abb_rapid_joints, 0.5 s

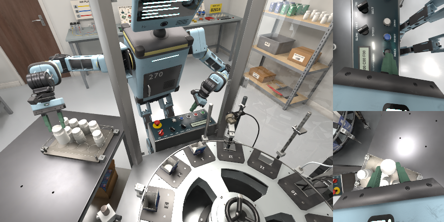R joints 114 127 -83 119 -86 71 -2, 268 -615 375, 50 -5 -86, -9 -100 1, 40. L joints 43 49 -51 135 -110 82 -43, 264 127 165, -16 -45 -88, -94 35 -1, 0. Torso joints 465. Base. Camera 957 -418 904, -68 34 -65, 47 88 -2
T_ROB_R: MoveAbsJ [113.8,126.5,-82.6,119.2,-86.2,70.8,-2.1], vmax, fine, tool0;
T_ROB_R: g_MoveTo 40.3;
T_ROB_L: MoveAbsJ [42.8,49.4,-50.6,135.2,-110.2,81.8,-43.2], vmax, fine, tool0;
T_ROB_L: g_MoveTo 0.0;
Set_torso [464.7];
Set_base [0.0,0.0,0.0];

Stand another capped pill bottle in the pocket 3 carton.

T_ROB_R: MoveAbsJ [110.0,109.3,-82.3,121.4,-95.4,67.6,18.4], vmax, fine, tool0;
T_ROB_R: g_MoveTo 0.9;
T_ROB_L: MoveAbsJ [43.0,49.4,-50.4,135.4,-110.1,81.9,-43.1], vmax, fine, tool0;
T_ROB_L: g_MoveTo 0.5;
Set_base [-0.2,0.2,0.0];
